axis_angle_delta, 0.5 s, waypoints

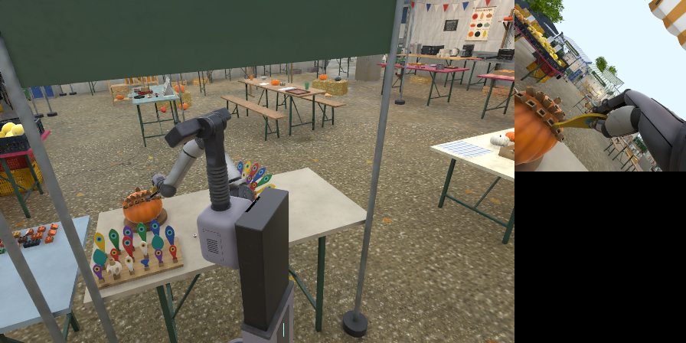R 576 -240 266, 57 -37 -73, 60 -42 68, 0, tips 12 34 104, 21 43 105, 7 47 105, -9 36 47. Base. Camera -431 710 936, 39 -81 -43, -91 -41 -5

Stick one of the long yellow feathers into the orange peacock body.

position: 0.7 -0.1 -0.7; rotation: -0.45 -0.88 0.15 0.6; thumb: 0.8 3.3 -1.9; index: -0.6 -1.7 -0.9; middle: -0.3 -1.4 -0.9; ring: 0.0 0.0 0.0
base: 0.0 0.0 0.0
